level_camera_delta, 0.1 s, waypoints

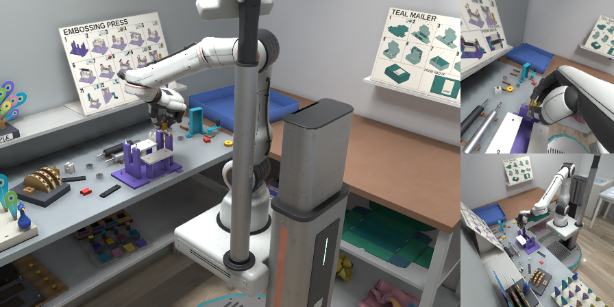R -226 718 1622, -16 93 32, 71 -12 70, 14, tips 21 49 176, 34 86 177, 9 84 177, -14 60 79, -31 59 72. Base. Camera 889, 1 46 89, 100 -2 0

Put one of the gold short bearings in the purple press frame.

R506512505501501500486t501515496i499493497m499493497r500500500l501500500 B500499500
